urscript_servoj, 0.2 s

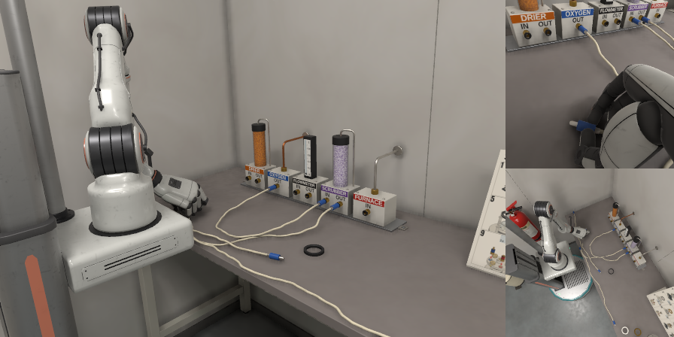R joints -63 31 141 98 -52 45, 398 285 -2, 34 33 -88, 70 -71 0, 0, tips 26 52 154, 26 81 155, 9 62 93, -14 58 83, -30 58 75. Torso joints 506. Base. Camera -276 -924 549, 60 75 -29, 77 -64 -5
servoj([-1.0988, 0.5467, 2.4531, 1.7045, -0.8989, 0.7775])
rq_move(255)
set_thumb([0.026, 0.052, 0.154])
set_index([0.026, 0.081, 0.155])
set_middle([0.009, 0.062, 0.093])
set_ring([-0.014, 0.058, 0.083])
set_little([-0.030, 0.058, 0.075])
set_torso([0.506])
set_base([0.000, 0.000, 0.0000])

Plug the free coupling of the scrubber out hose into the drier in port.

servoj([-1.0742, 0.4778, 2.4792, 1.6955, -0.8679, 0.7583])
set_thumb([0.027, 0.073, 0.142])
set_index([0.030, 0.062, 0.144])
set_middle([0.009, 0.063, 0.089])
set_ring([-0.014, 0.058, 0.080])
set_little([-0.030, 0.059, 0.073])
